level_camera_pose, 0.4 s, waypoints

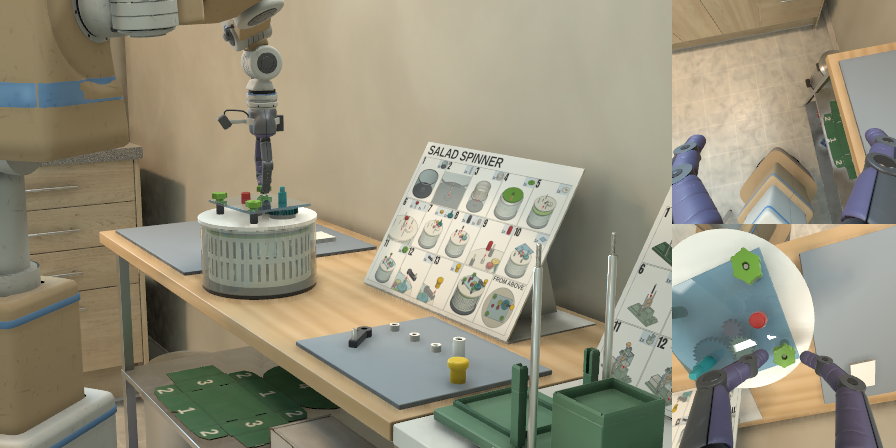R -144 316 1894, 0 100 0, -23 0 97, 36, tips 0 -26 146, 0 26 147. L -639 250 2001, -16 89 43, 94 0 35, 126, tips 0 95 133, 0 -94 134. Base. Camera 500, 0 21 98, 100 1 0
R464579724500600500477500597036t500500500i500500500 L340562750484589543594500535126t500500500i500500500 B500500500

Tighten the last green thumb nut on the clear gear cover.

R464579724500600500408500540037 Li500499499
